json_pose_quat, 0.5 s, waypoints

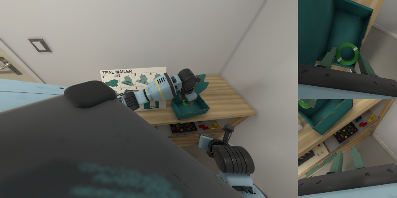R 429 -45 114, 56 23 -79, 38 -92 1, 24. L 578 126 125, 28 -18 -94, -51 -86 1, 57. Base. Head 40 49. Camera 111 50 609, 50 43 -75, 65 -76 0
{"right": {"position": [0.429, -0.045, 0.114], "rotation": [0.060, -0.928, -0.187, -0.315], "gripper": 0.024}, "left": {"position": [0.578, 0.126, 0.125], "rotation": [0.050, 0.951, -0.259, 0.159], "gripper": 0.057}, "base": [0.000, 0.000, 0.000], "head": [0.705, 0.847]}

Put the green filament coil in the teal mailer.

{"left": {"position": [0.664, 0.077, 0.100], "rotation": [0.049, 0.953, -0.253, 0.161], "gripper": 0.054}}
